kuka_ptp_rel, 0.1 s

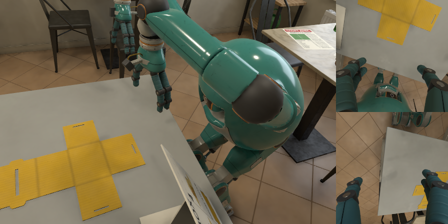R joints 54 120 17 113 -49 95 129, 403 -301 160, 13 18 -97, -10 98 17, 126, tips 0 -75 146, 12 74 147, -12 74 147. L joints 161 57 -83 95 -54 102 -2, 447 57 191, 1 0 -100, 21 -98 1, 112, tips 0 65 146, 12 -64 147, -12 -64 147. Torso joints 238. Base. Camera 699 589 639, -39 -65 -66, -89 46 8

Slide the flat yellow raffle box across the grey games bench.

R: PTP_REL {A1 -0.17, A2 -4.99, A3 -0.24, A4 2.92, A5 -3.17, A6 -5.71, A7 -1.84}
L: PTP_REL {A1 -0.83, A2 0.58, A3 1.08, A4 2.29, A5 -0.43, A6 -0.47, A7 8.16}
L: GRIP(97.9)
L: SET_thumb({thumb_x 0.0, thumb_y -2.3, thumb_z 0.0})
L: SET_index({index_x 0.0, index_y 5.4, index_z 0.0})
L: SET_middle({middle_x 0.0, middle_y 5.4, middle_z 0.0})
